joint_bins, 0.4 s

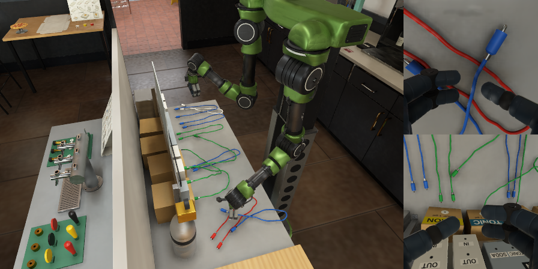R joints 38 -10 134 -18 -99 -145, 316 -420 350, 0 18 -98, -20 96 17, 23, tips 0 -21 130, 12 20 130, -12 19 130. L joints 20 -17 85 30 -95 47, 276 232 42, 0 0 -100, -33 -95 0, 23, tips 0 20 130, 12 -20 131, -12 -20 131. Torso joints 816. Base. Camera 590 912 1229, -17 -73 -66, -97 25 -2

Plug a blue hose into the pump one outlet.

128 128 128 128 128 128 46 128 128 128 128 128 128 128 128 128 121 132 125 119 118 112 46 128 128 128 128 128 128 128 128 128 128 128 128 128
